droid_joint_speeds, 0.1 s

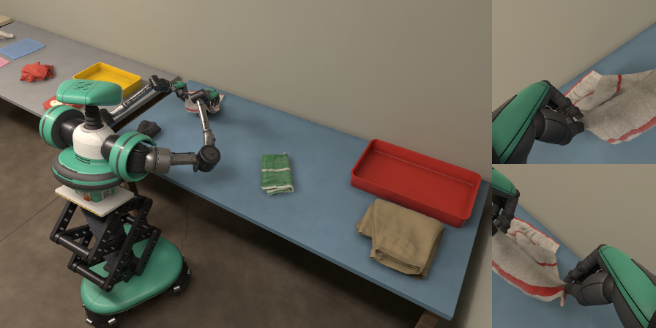R joints 75 40 -48 97 42 -65 35, 685 -139 134, 28 12 -95, 94 19 30, 0, tips 16 41 124, 23 54 127, 5 50 126, -13 47 122, -28 49 109. L joints 69 14 -38 83 21 -71 33, 716 46 96, 23 -13 -96, -96 10 -25, 0, tips 16 -37 125, 22 -52 126, 4 -50 124, -13 -47 122, -28 -49 109. Torso joints 147. Base. Camera -672 -1183 1296, 62 38 -68, 50 -87 -3

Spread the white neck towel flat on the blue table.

[-0.16, 0.13, 0.02, 0.29, -0.20, -0.06, 0.28, 1.00, 0.000, 0.000, 0.000, 0.000, 0.000, 0.000, 0.000, 0.000, 0.000, 0.000, 0.000, 0.000, 0.000, 0.000, 0.000, -0.06, 0.10, 0.00, 0.38, -0.16, -0.12, 0.12, 1.00, 0.000, 0.000, 0.000, 0.000, 0.000, 0.000, 0.000, 0.000, 0.000, 0.000, 0.000, 0.000, 0.000, 0.000, 0.000, 0.000, 0.000, 0.000, 0.00]
